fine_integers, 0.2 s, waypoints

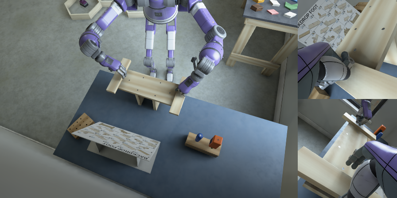R 581 -189 240, 2 3 -100, 26 97 3, 76, tips 15 1 124, 21 92 126, 4 93 126, -13 92 122. L 662 199 183, 0 0 -100, -64 77 0, 0, tips 39 -81 87, 21 -43 64, 5 -40 64, -10 -38 59. Base. Camera 1165 132 1194, -40 -11 -91, -11 99 -8
58127,-18941,23970,4058,31035,510,7601,1484,146,12428,2116,9236,12581,362,9259,12562,-1273,9231,12206,66198,19928,18312,-10736,29477,22,0,3871,-8059,8657,2062,-4336,6352,497,-4034,6359,-1005,-3774,5901,0,0,0

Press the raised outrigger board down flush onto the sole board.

58116,-18938,27026,4059,31040,493,7512,1496,135,12420,2109,9253,12571,363,9152,12568,-1267,9253,12196,66194,19936,18300,-10736,29479,17,0,3749,-8325,8398,2059,-4234,6373,497,-4042,6361,-1003,-3780,5910,11,3,0
